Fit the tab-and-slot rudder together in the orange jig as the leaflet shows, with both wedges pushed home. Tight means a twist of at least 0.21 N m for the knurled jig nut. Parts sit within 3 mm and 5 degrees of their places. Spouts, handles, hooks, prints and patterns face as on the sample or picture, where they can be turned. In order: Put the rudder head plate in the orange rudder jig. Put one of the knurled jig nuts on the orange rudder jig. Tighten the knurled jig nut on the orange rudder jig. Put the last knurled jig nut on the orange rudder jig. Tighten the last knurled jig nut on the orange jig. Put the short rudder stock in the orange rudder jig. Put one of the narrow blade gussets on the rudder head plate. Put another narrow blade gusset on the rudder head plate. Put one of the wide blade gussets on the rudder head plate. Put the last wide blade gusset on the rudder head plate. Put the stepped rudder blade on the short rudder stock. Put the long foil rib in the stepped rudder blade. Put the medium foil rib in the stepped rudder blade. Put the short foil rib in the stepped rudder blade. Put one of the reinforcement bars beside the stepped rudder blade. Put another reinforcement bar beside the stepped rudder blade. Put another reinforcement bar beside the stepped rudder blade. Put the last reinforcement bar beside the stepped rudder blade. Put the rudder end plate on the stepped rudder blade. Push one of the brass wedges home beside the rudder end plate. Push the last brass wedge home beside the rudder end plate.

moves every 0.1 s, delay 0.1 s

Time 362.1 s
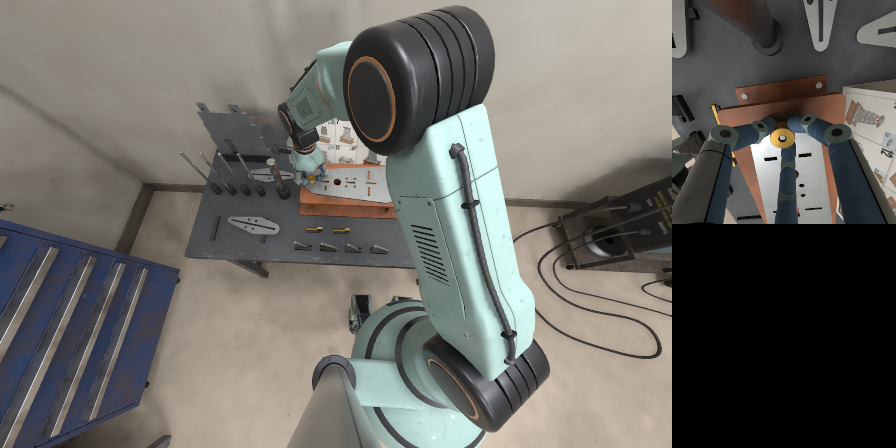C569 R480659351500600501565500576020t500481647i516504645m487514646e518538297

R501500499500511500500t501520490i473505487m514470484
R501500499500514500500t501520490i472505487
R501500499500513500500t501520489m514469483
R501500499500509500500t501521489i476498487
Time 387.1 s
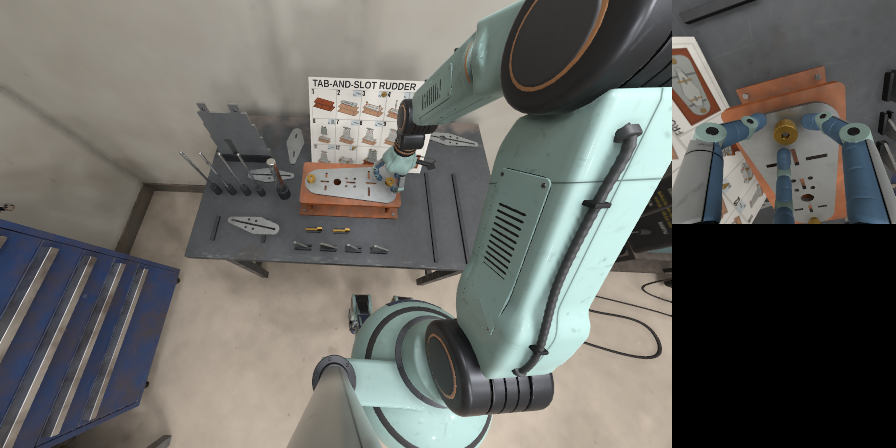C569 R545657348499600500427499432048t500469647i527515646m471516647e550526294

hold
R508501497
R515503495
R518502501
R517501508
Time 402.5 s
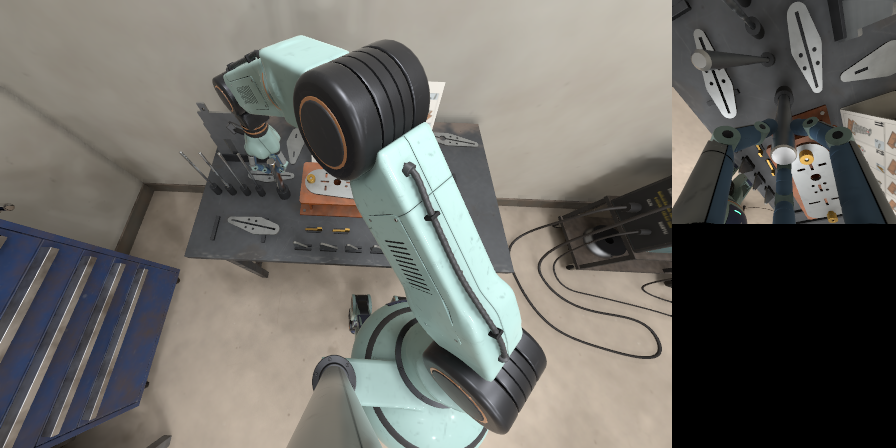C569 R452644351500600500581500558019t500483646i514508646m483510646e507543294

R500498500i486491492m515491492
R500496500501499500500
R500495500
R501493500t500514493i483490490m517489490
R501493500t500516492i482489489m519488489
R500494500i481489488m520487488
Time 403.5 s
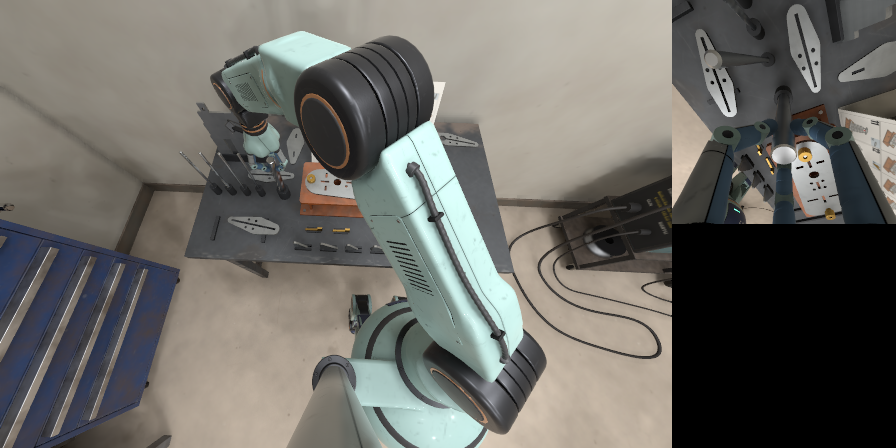C569 R453642351500600501581499559019t500483646i514508646m484510646e507542293

hold
hold
R500494500
R501489500
R501483500
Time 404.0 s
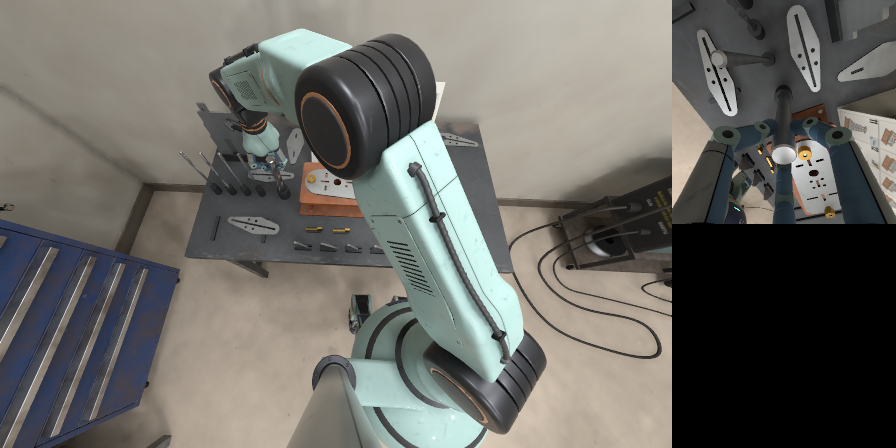C569 R453640351500600501581499559019t500483646i514508646m484510646e507541293

R501479500
R502474499
R504468499
R508462499
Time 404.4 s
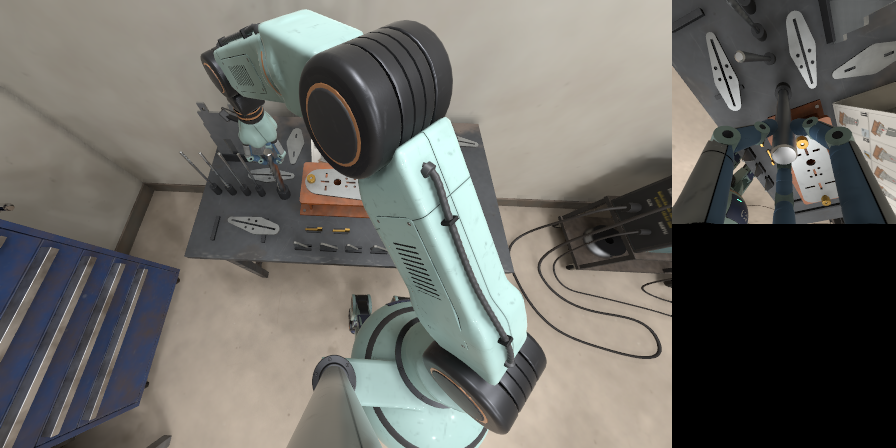C569 R453631351500600501581500559019t500483646i514508646m484510646e509538291

R512459499
R520460499
R528464499
R537469499499500500500
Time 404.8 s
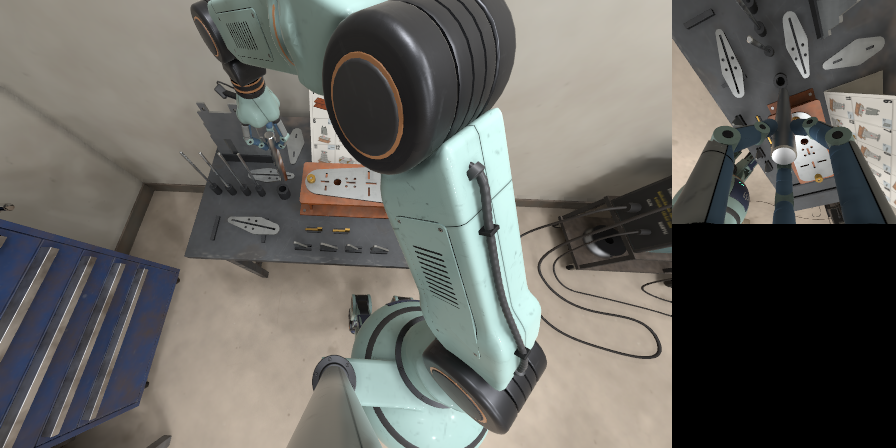C569 R460615351500600501581499559019t500483646i514508646m484510646e515531287

R544475498
R549484498
R552491498
R549498498
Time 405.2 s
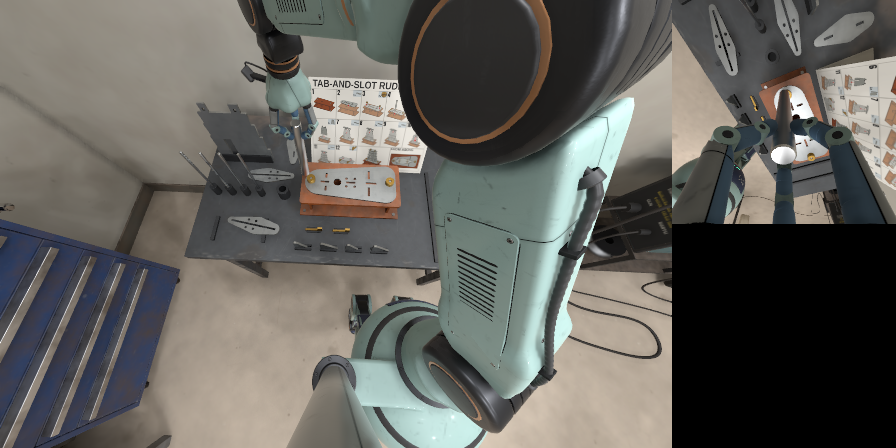C569 R479607350499600500581500559019t500483646i514508646m484510646e527521282

R544503498
R536507499
R527508499
R518508499m519487488
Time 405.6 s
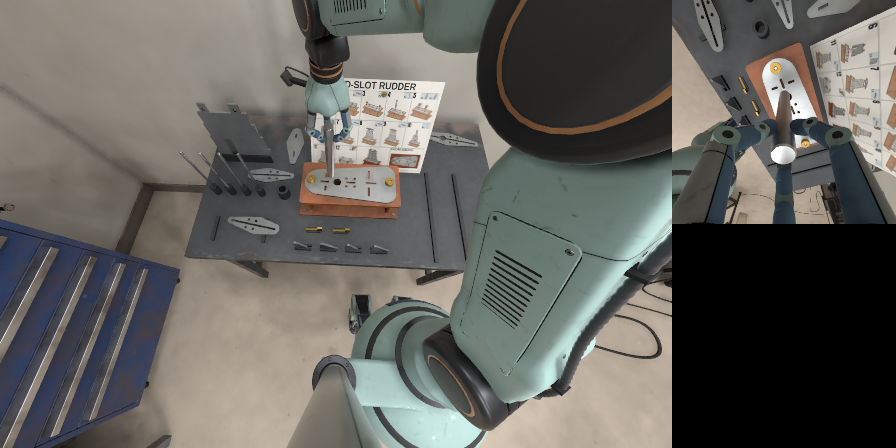C569 R497609350500600500581500559019t500483646i514508646m484510646e536516278

R512508499
R507505500
R504503500
R501501499500501500500
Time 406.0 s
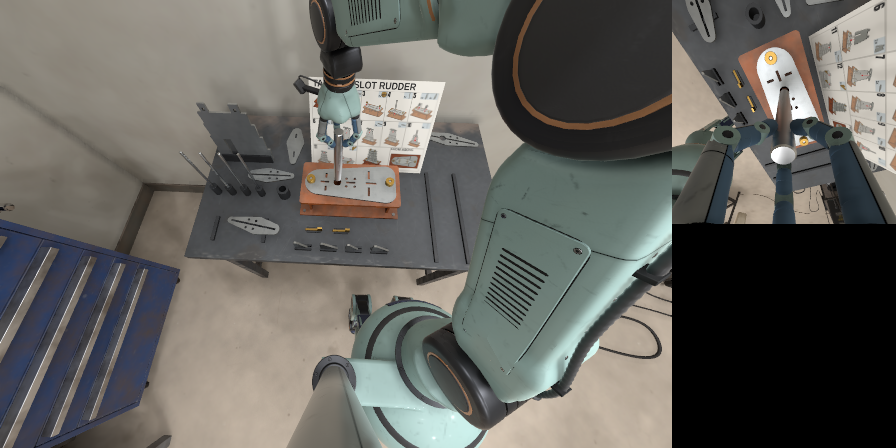C569 R502613350500600500581500559019t500483646i514508646m484510646e538515278

hold
R500498500
Ri482488489
hold
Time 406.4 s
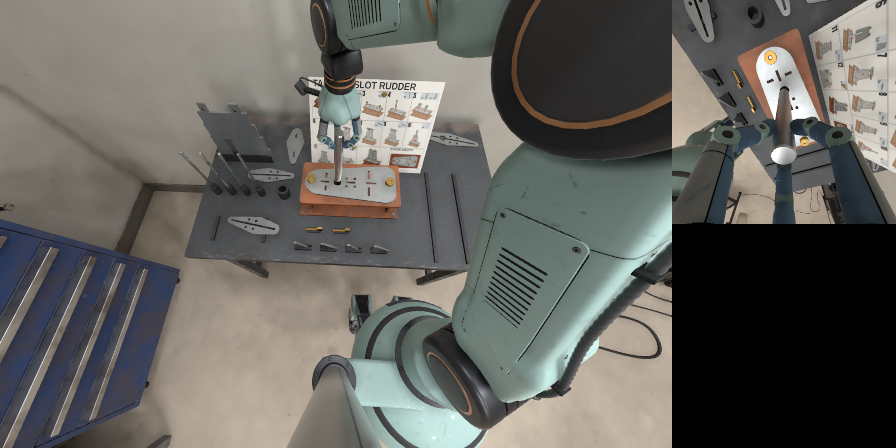C569 R502614350500600500581500558019t500483646i514508646m484510646e538516278

hold
hold
hold
R500497499
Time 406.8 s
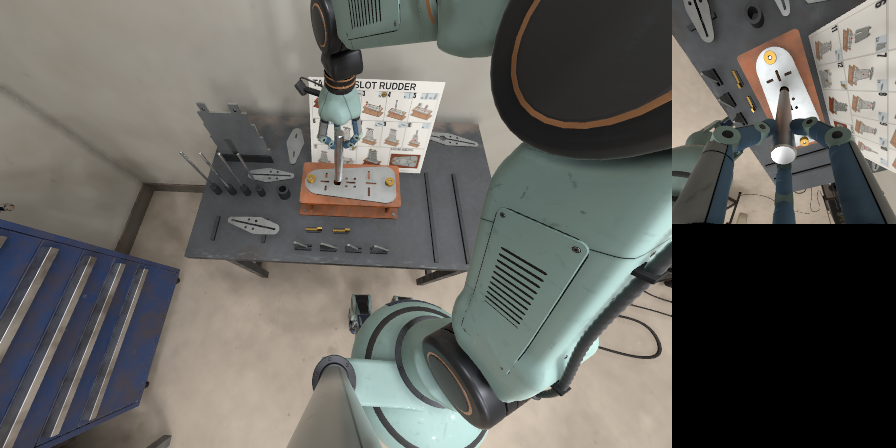C569 R502614350500600500581500558019t500483646i514508646m484510646e538516278

hold
hold
hold
R499500500
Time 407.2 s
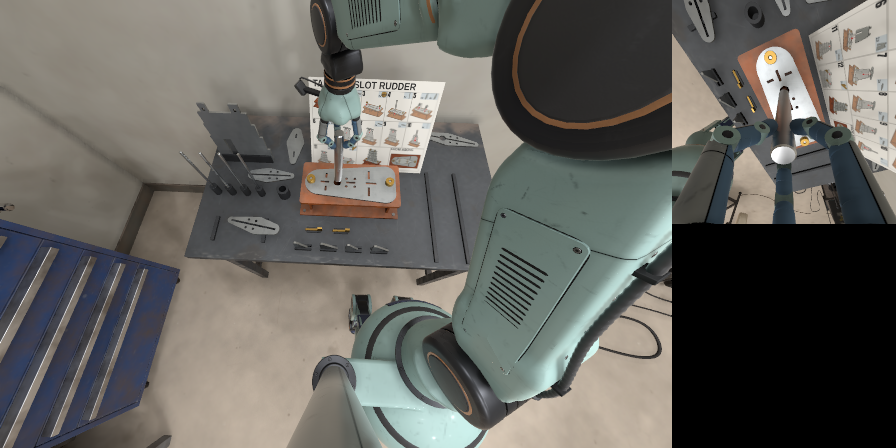C569 R502614349500600500581500558019t500483646i514508646m484510646e538515278

R499503500
R498504501
R498504501
R499503501
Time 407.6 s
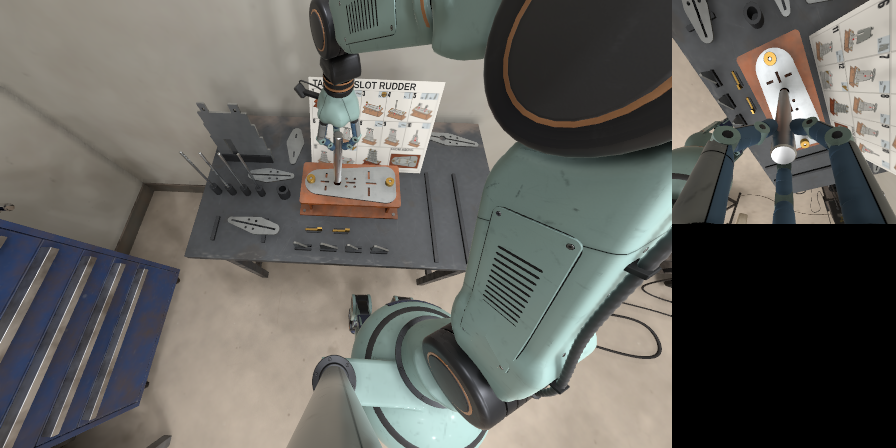C569 R501616350500600500581500558019t500483646i514508646m484510646e537516279

R499502500
R499500500
R500499500
R500498500
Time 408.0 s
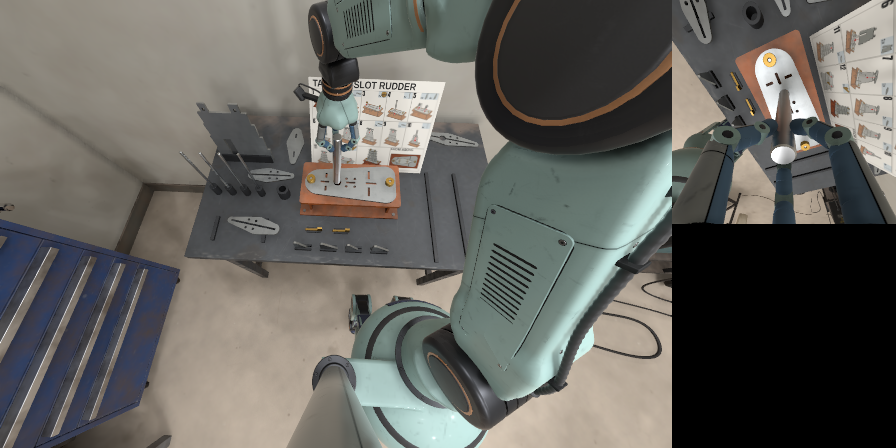C569 R501618350500600500581500558019t500483646i514508646m484510646e537517280

hold
hold
R500499500
R500501500m519486488
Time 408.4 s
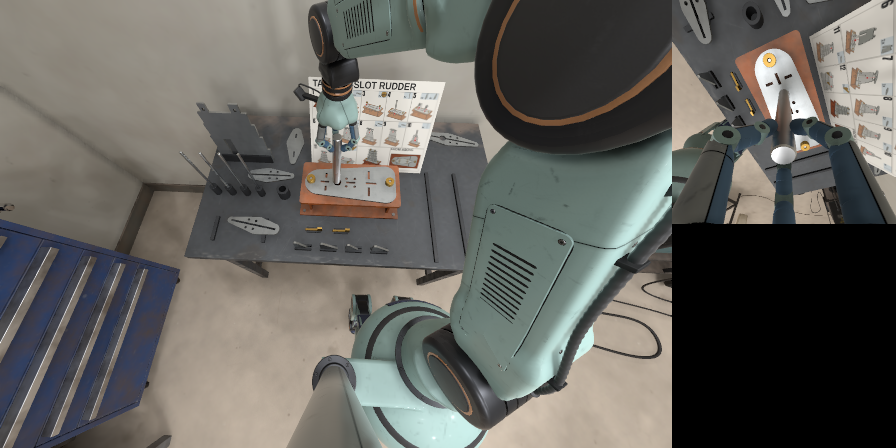C569 R501618350500600500581500558019t500483646i514508646m484510646e537517280

R500503500
R500503499
R501503499
R501504499
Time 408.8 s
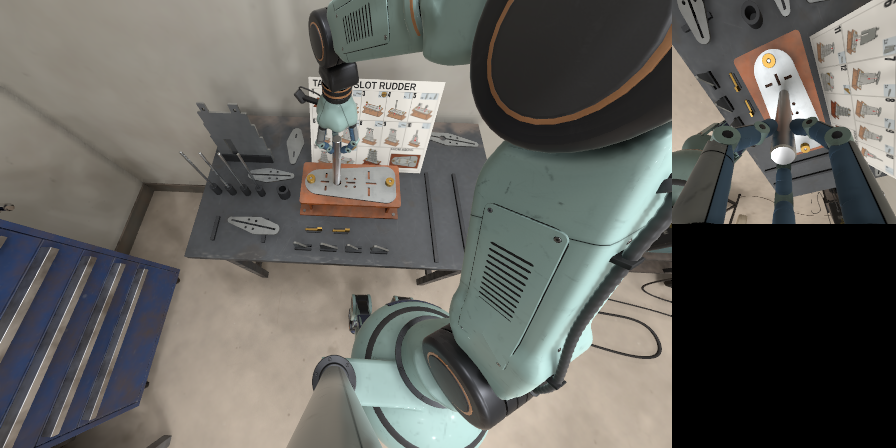C569 R501620350500600500581500558019t500483646i514508646m483509646e536517281

R500498500
hold
hold
hold
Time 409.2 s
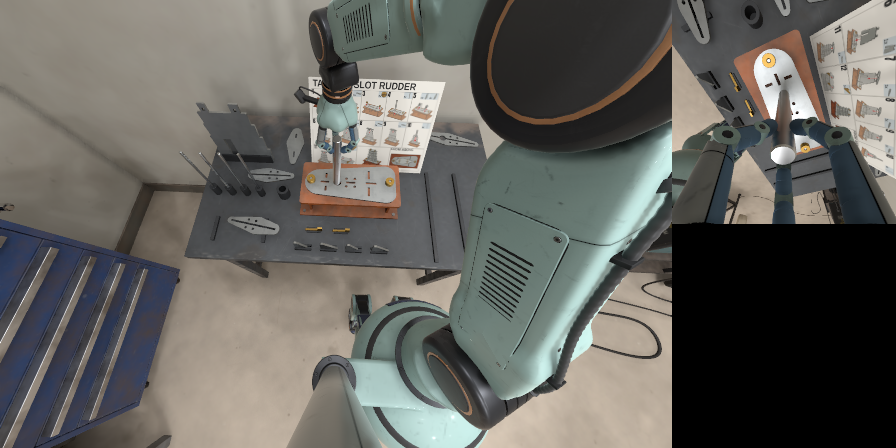C569 R501619350500600500581500558019t500483646i514508646m483509646e536517281

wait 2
R500496499
R500494499
R501493500
R501493500
hold
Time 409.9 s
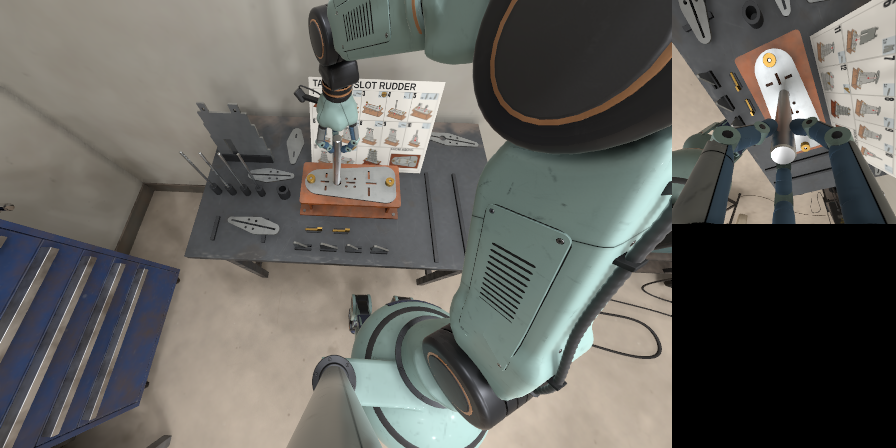C569 R501618350500600500581500558019t500483647i514508646m483509646e537517280

hold
hold
R499497500
hold
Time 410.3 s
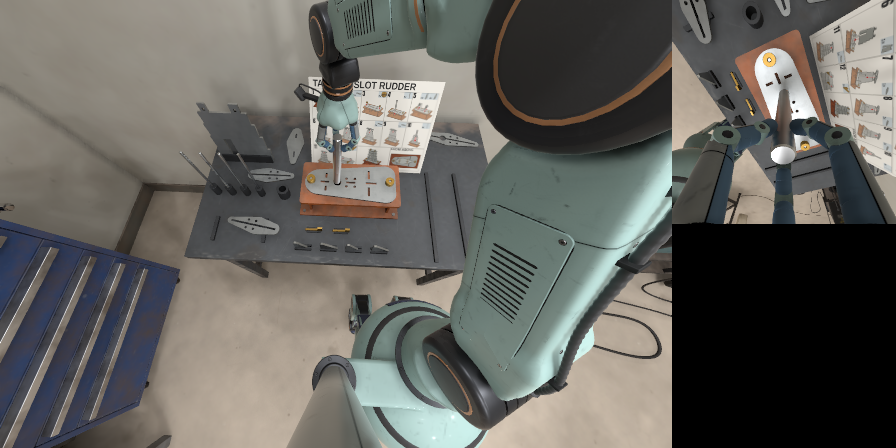C569 R501618350500600500581500558019t500483647i514508646m483509646e537517280

hold
hold
R500498500
hold
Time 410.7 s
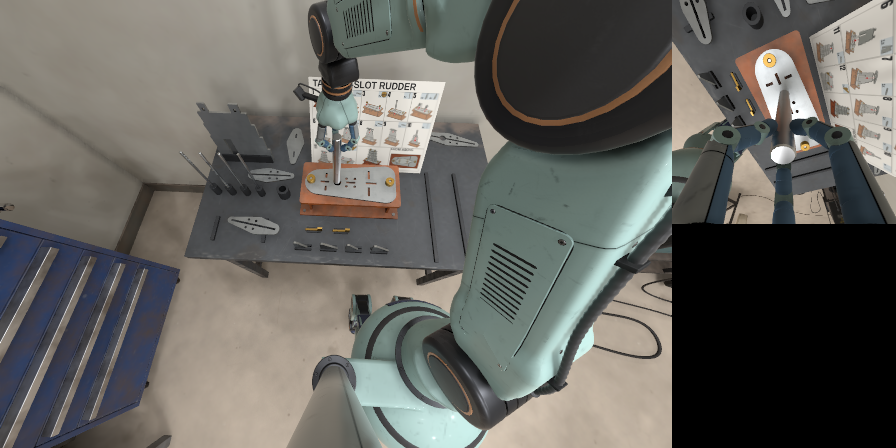C569 R501618350500600500581500558019t500483647i514508646m483509646e537517280

hold
hold
R500499500
R500501500
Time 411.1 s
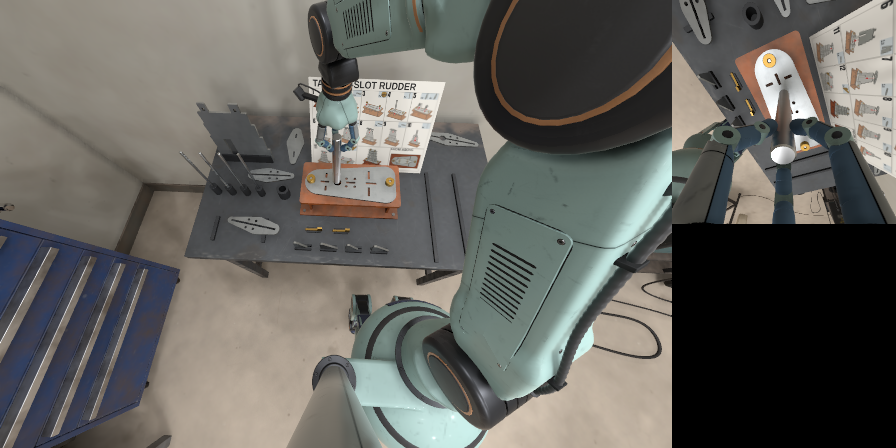C569 R501618350500600500581500558019t500483647i514508646m483509646e537517280

R500503500
R500503499
R500503499500499499500
R500504499
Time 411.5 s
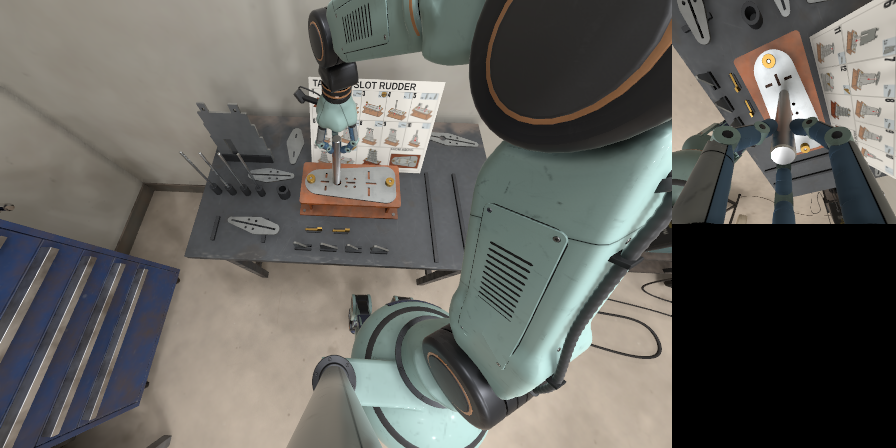C569 R501620350500600500581500559019t500483646i514508646m483509646e536517281

R500497500500500500500t499516492i483488489m519486487
R500497500
hold
hold
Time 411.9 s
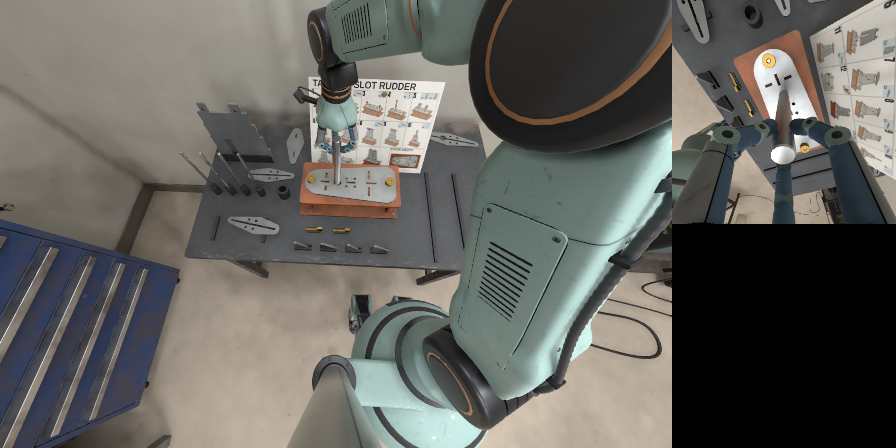C569 R501619350500600500581500559019t500483647i514508646m483509646e536517281

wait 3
R500500499
R500503499
R500505499
R500497500
R500493501
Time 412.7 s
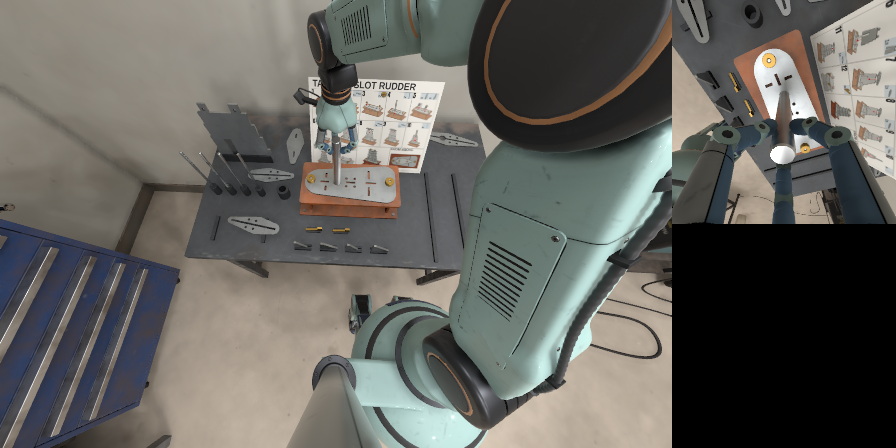C569 R501621350500600500581500559019t500483647i514507646m484509646e536518281

hold
hold
hold
hold
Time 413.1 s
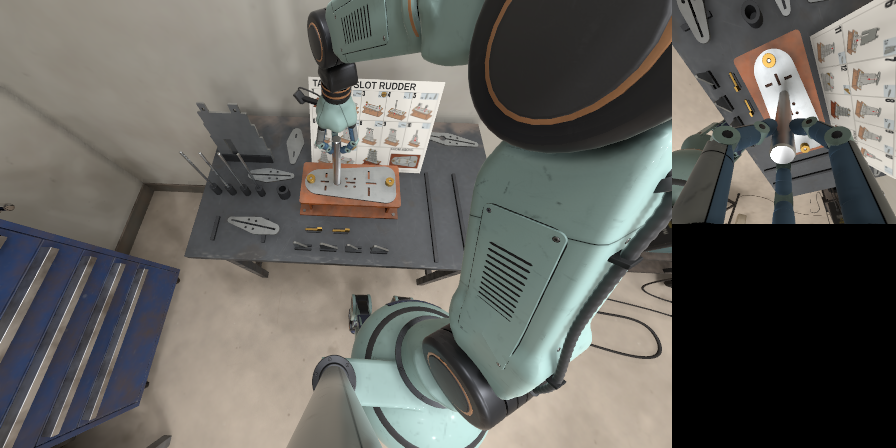C569 R501620350500600500581500559019t500483647i514507646m484509646e536518281

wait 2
R500500500
R500503500
R501504500
R501502500500501500500
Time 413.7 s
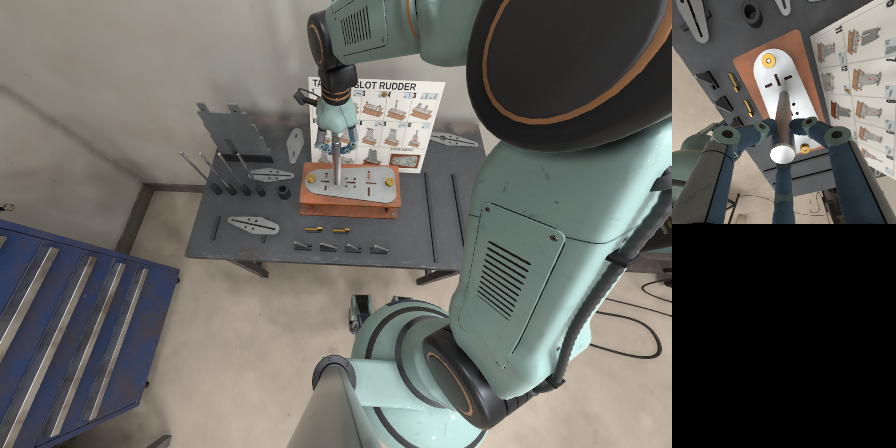C569 R501621350500600500581500559019t500483647i514507646m484509646e536518281

hold
hold
R500502500
R499506500
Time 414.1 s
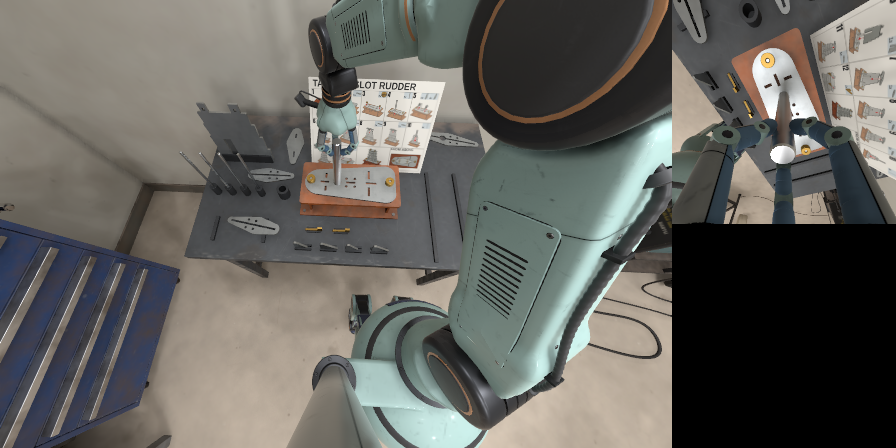C569 R501622350500600500581500558019t500483647i514507646m484509646e536518282

R499510501500499500500
R500511501t499517492i484489490m519487488
R500514500t499517492
R500517500t499517492
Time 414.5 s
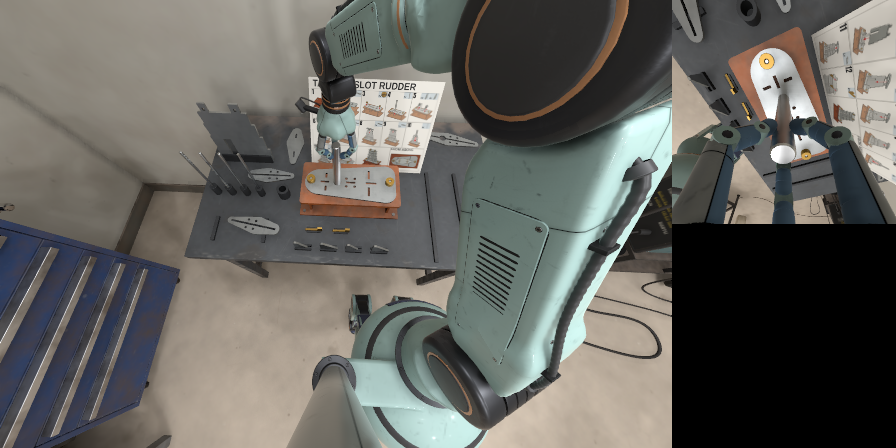C569 R501627351500600500581500559019t500483647i514507646m484509646e535520284

R500518500t499517492
R500516500t499517492
R500513500t499517492
R500508500t499516492
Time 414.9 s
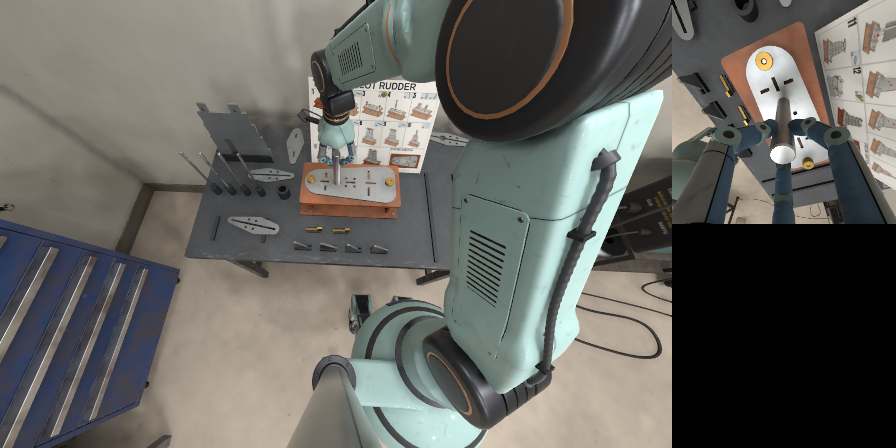C569 R500634351500600500581500559016t500484646i513506646m484508645e533522287

R500505501t499516492
Rt499516492
Rt499516492
Rt499517491
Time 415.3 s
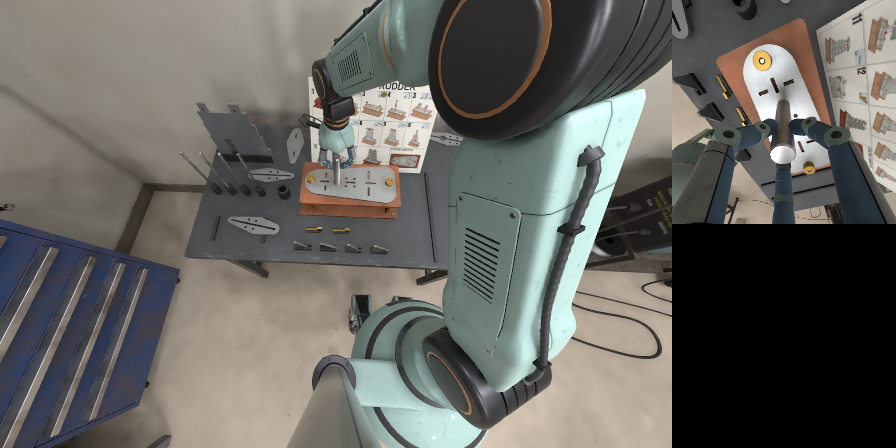C569 R501637351500600500581500559018t500483647i514507646m483509646e533523288

Rt499517491
R499499500t499517491
R499501501t499517491
R499503501t499517491m520487487
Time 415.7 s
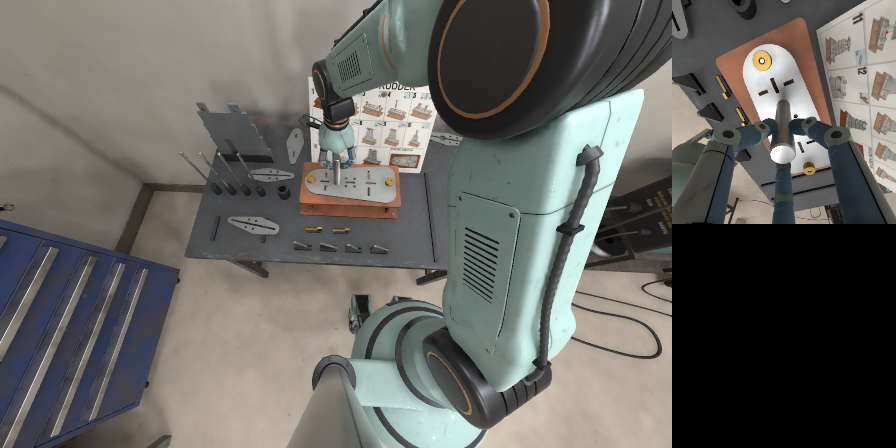C569 R501638351500600500581500559019t500483647i514507646m483509646e533523288

R499504501t499517491
R499505501t499517491
R499505501t499517491
R499505501500501501500t498517491i485490491
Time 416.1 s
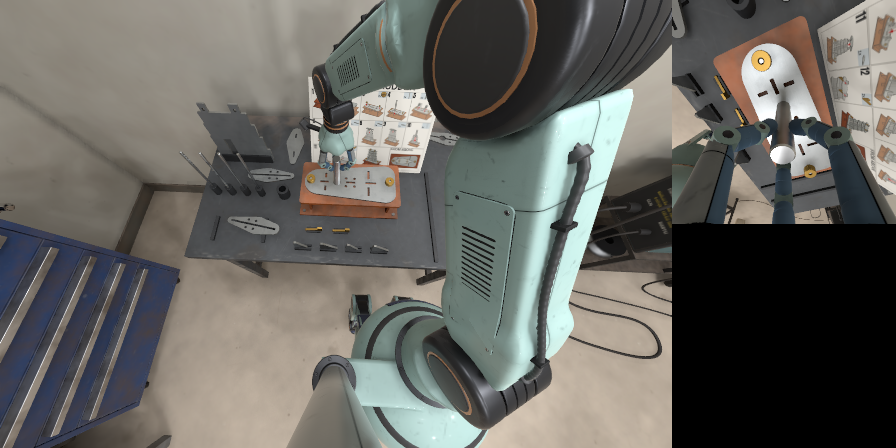C569 R501640351500600500581500559019t500483647i514507646m483509646e532524289

R499504501t498517491
Rt498517491
Rt498517491
R499498501t498517491i486489491
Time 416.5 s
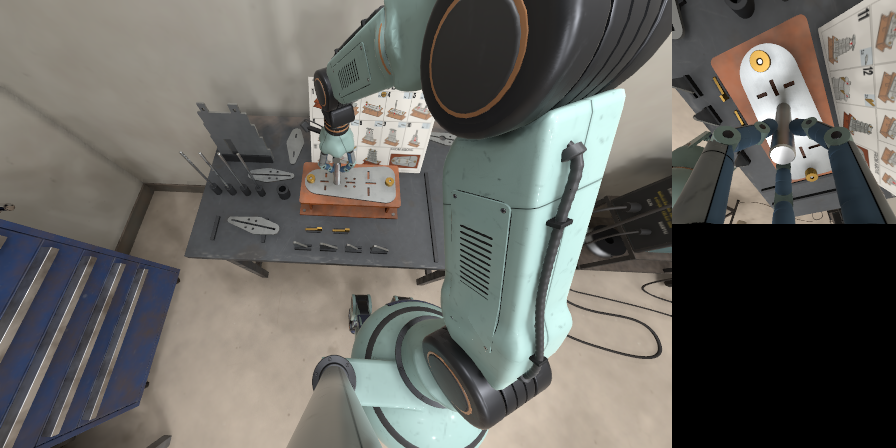C569 R501641351500600500581501558019t500483647i513508646m483509646e532525290

Rt498517491
Rt498517491
Rt498517491
Rt498517491
Rt498517491
R500498500t498517491
Rt498517491
Rt498517491m521487487
Rt498517491i486490491
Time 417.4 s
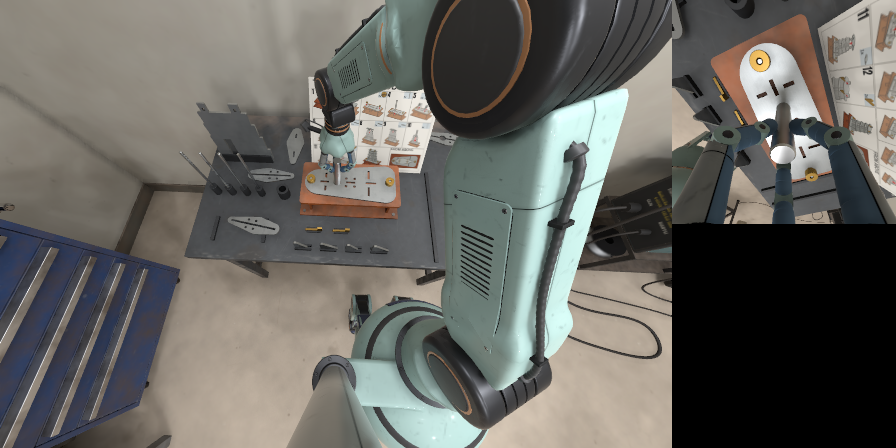C569 R501641351499600500581501558019t500483647i514507646m483509646e533525289

R500498500t498517491
Rt498517491
Rt498517491
Rt498517491
Rt498517491
Rt498517491
Rt498517491
Rt498517491
R500500500t499514493i489492494m517489490
Rt499505498i496497498m507496497
Rt500499500i501500500m499500500
Rt500497500i502501500m497501500
Rt500495500i504502500m496502500
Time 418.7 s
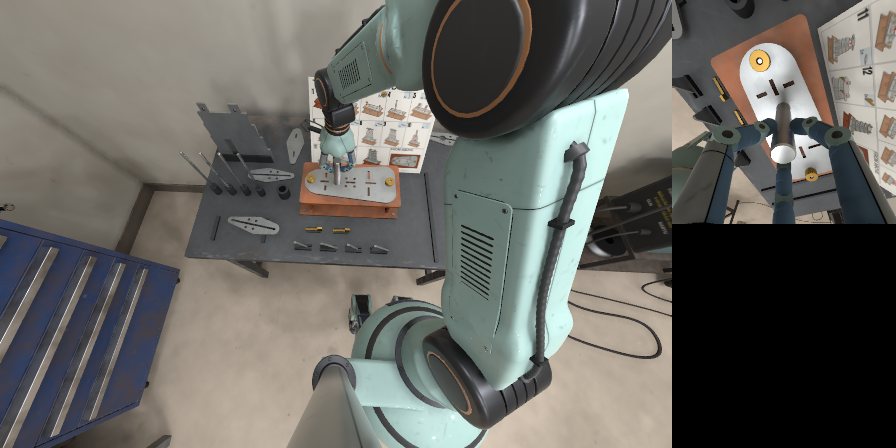C569 R501641351499600500581501558021t500482647i515508647m482510646e533525289

Rt500492500i508505500m493504500
Rt500493500m493505500
Rt500496499m496503500
Ri502502500m501500500
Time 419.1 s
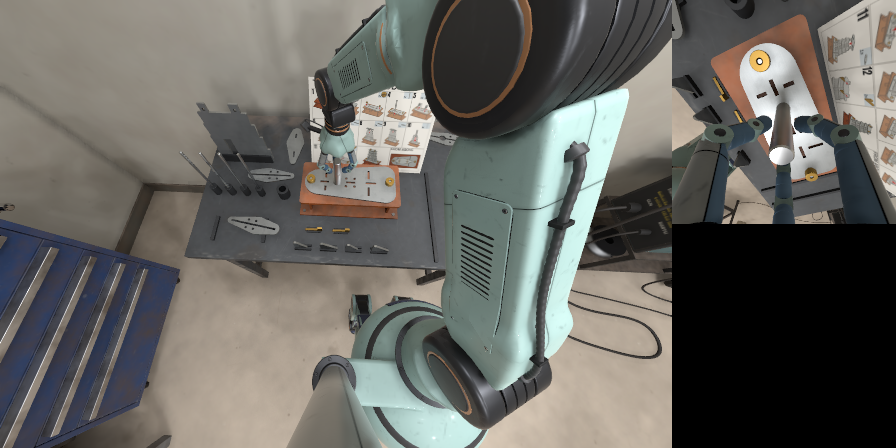C569 R501641351499600500581501558035t500474647i521512647m476513646e533525289

hold
hold
hold
R499490500
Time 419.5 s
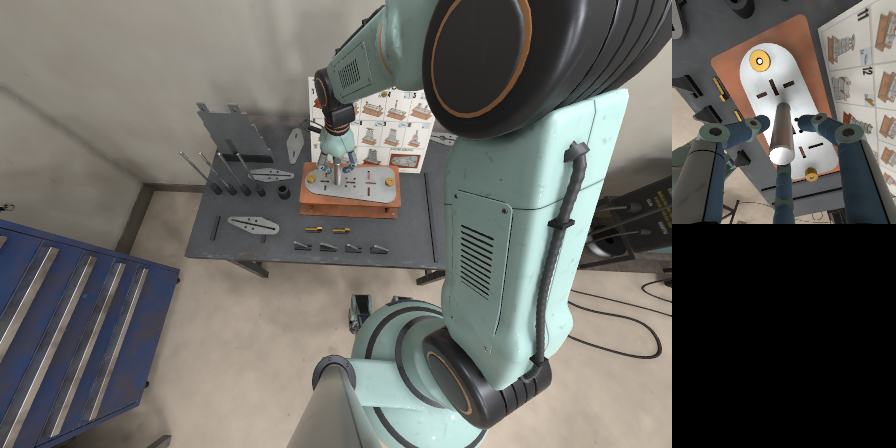C569 R501641351499600500581501558038t500473646i523513647m477513646e533525289

R498479501t500505500i495497500m505497500
R498472499500502500500t500502500i498499499m501499499
R498472496500506500500t500506498i491495497m508495497
R497479490500515502500t500511496i484491493m515491493
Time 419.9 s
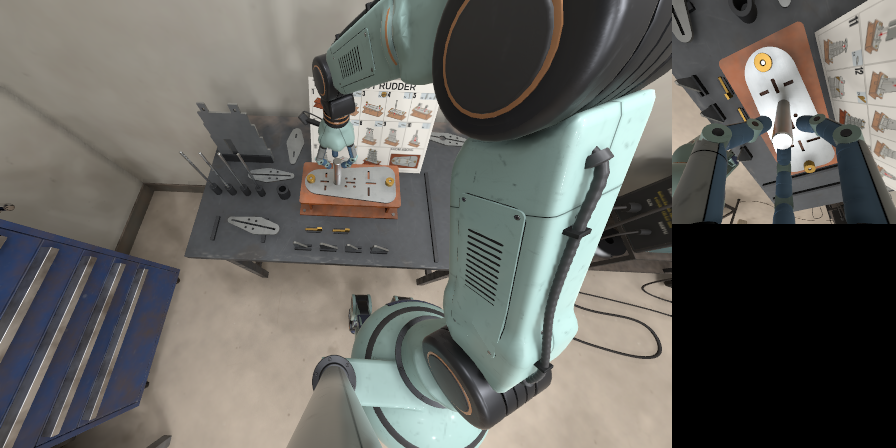C569 R500634351499600500582501557032t500476646i520512647m479512646e534522286

R496487484500523504500t500515494i480489490m520489491
R494490479500529505500t500512495
R493491476499533505500t500497504i506503506m495503506
R493495476498535506500t500494506i509506507
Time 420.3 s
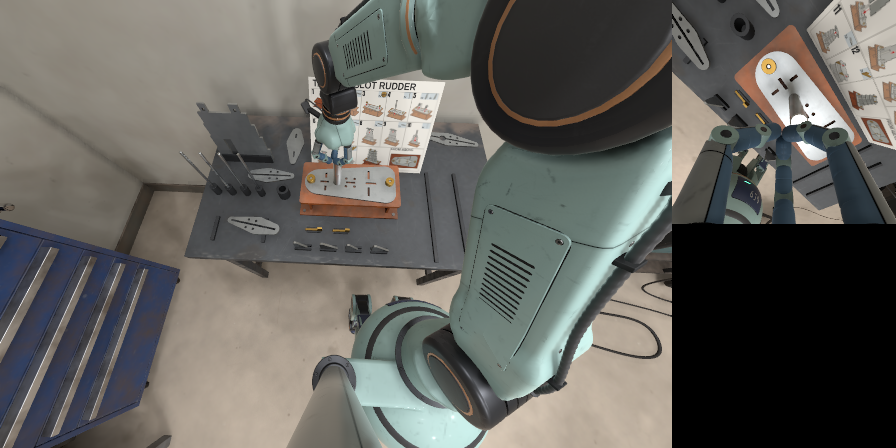C569 R498627344495600501596505529000t500489641i506503639m494503640e536516279

R494501479497535506500t500492504i507505505m493505505
R495510483497535506500t500505498i494497497m506497497
R496518486496535506500t500501500i501501501m499501500
R497523487495535507500t500500501m498501501
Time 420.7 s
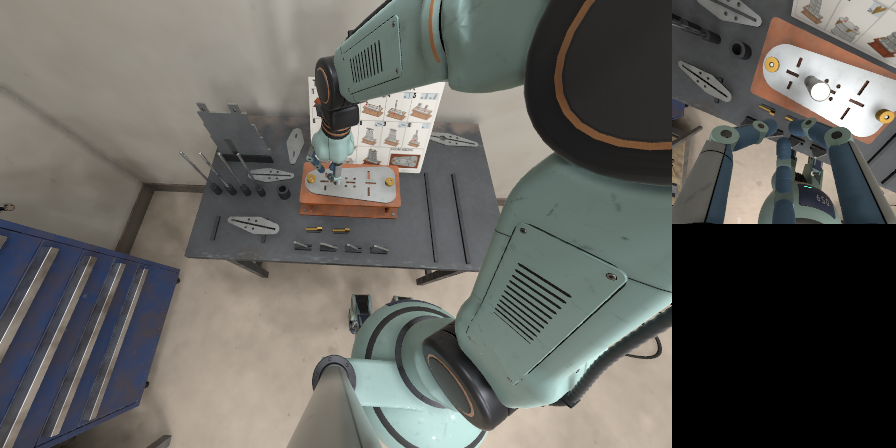C569 R495627335487599503596514477014t500483646i512507645m488507645e539513273

R497525488495534507500
R497525488494534507500
R497526488493534507500
R497526489493534507500i501500500
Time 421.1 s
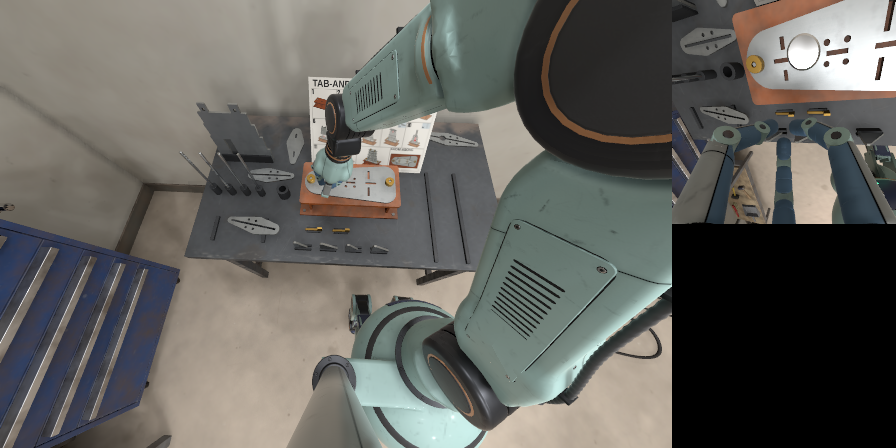C569 R494638330478598504570519431016t500484646i513508646m486508646e538514275

R497525489493533507500
R498523489493531507500
R498521490493528507500
R497518492493523506500
